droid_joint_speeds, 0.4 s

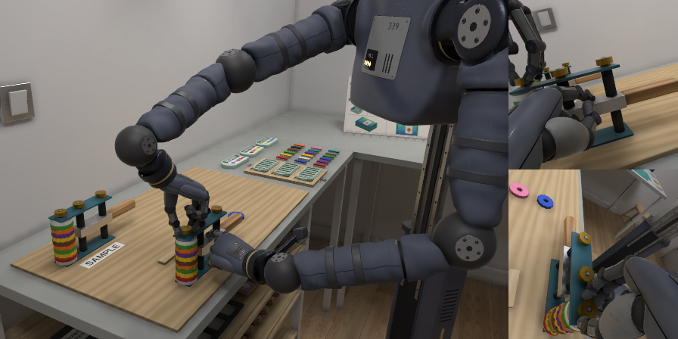R joints 69 -5 -96 35 95 -105 -158, 507 -38 994, 0 0 -100, -94 -35 0, 19, tips 15 30 125, 24 64 126, 6 64 126, -10 40 66, -22 39 60. L joints 3 12 -34 75 103 -33 -75, 416 -58 893, 4 -69 -72, -64 54 -54, 0, tips 33 -78 94, 29 -110 122, 6 -40 64, -10 -37 59, -22 -38 54. Torso joints 910. Camera 623 767 1423, -29 -89 -35, -96 29 4

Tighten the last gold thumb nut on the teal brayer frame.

[-0.06, 0.22, 0.26, 0.10, 0.25, 0.19, 0.80, 0.97, 0.003, 0.029, -0.012, -0.003, -0.010, -0.004, 0.000, -0.009, -0.007, 0.000, 0.000, -0.007, 0.002, 0.001, -0.010, 0.00, 0.00, 0.00, 0.01, 0.00, 0.00, 0.00, 1.00, 0.000, 0.000, 0.000, -0.002, -0.002, -0.002, 0.000, 0.000, 0.000, 0.000, 0.000, 0.000, 0.000, 0.000, 0.000, 0.000]
